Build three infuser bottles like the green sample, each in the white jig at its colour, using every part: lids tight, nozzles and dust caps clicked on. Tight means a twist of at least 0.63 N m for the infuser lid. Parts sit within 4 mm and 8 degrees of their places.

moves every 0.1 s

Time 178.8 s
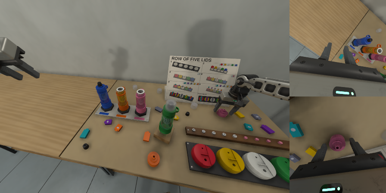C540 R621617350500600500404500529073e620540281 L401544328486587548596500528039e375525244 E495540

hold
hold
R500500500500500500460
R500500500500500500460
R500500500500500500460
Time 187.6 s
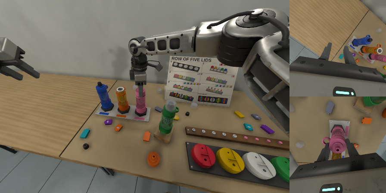C540 R497580352500600500502500400049e555513310 L401544328486586548596500528039e376525244 E495540

R501503500500538500500
R501503500500522500500
hold
hold
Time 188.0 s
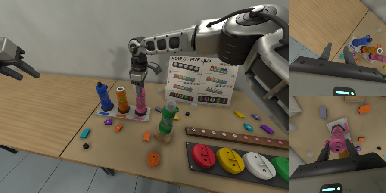C540 R497580352500600500476500403049e554512310 L401544328486586548596500528039e376525244 E495540

hold
hold
R501503500500501500516
hold
hold
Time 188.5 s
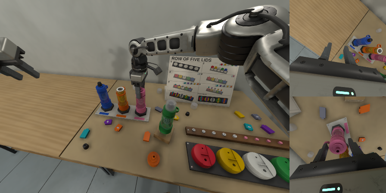C540 R497581352500600500475500403065e554512310 L401544328486587548596500528039e375525244 E495540

hold
R500500500500492500500
R500500500500479500500
R500500500500466500500
